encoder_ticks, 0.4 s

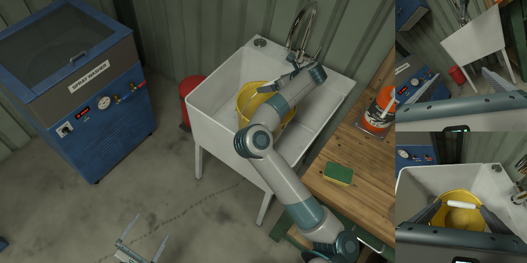R joints 121 -1 84 96 -81 -86 100, 587 -649 946, 62 -20 -76, -30 -95 0, 120. L joints 35 36 -22 110 100 -57 119, 618 87 733, 26 -95 -18, -91 -18 -38, 128. Torso joints 370. Camera 239 205 1891, 38 -41 -83, -76 -65 -3
3423,2034,2999,3138,1124,1073,3185,120,2445,2460,1794,3301,3184,1399,3399,128,370

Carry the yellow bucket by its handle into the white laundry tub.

3465,2026,2962,3151,1077,1035,3174,120,2444,2460,1794,3302,3184,1399,3399,128,370
